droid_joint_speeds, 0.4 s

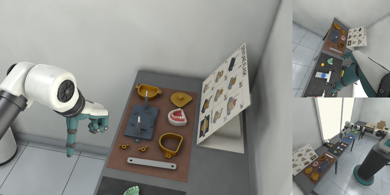R joints 21 82 94 77 -86 -1, 408 -586 401, -18 -11 -98, 98 4 -19, 96, tips 15 -12 123, 24 105 124, 6 106 125, -10 40 66, -21 39 59. Torso joints 445. Base. Camera 33 -961 999, 65 37 -66, 52 -86 4

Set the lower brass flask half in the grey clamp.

[0.12, -0.75, 0.03, -0.63, -0.09, -0.09, 0.00, 0.000, 0.000, 0.000, 0.000, 0.000, 0.000, 0.000, 0.000, 0.000, 0.000, 0.000, 0.000, 0.000, 0.000, 0.000, 0.000, 0.000, 0.000, 0.000]
